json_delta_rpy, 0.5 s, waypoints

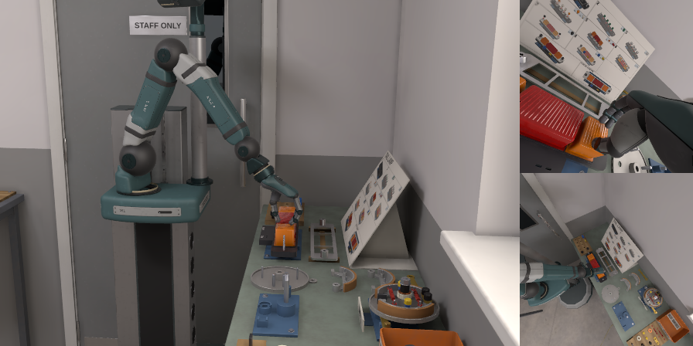R 157 467 94, 0 0 -100, 24 97 0, 28, tips 15 25 124, 23 68 125, 6 68 125. Base. Camera 1811 516 627, -97 -7 -23, -8 100 1

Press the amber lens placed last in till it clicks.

{"arm": {"position": {"x": 0.0, "y": 0.6, "z": -20.8}, "rotation": {"roll": 0.0, "pitch": -0.2, "yaw": 0.5}, "thumb": {"thumb_x": 0.1, "thumb_y": -0.2, "thumb_z": 0.3}, "index": {"index_x": 0.6, "index_y": 0.6, "index_z": 0.5}, "middle": {"middle_x": 0.0, "middle_y": -0.1, "middle_z": -0.3}}, "base": {"forward": -0.3, "left": 0.0, "turn_left": 0.0}}
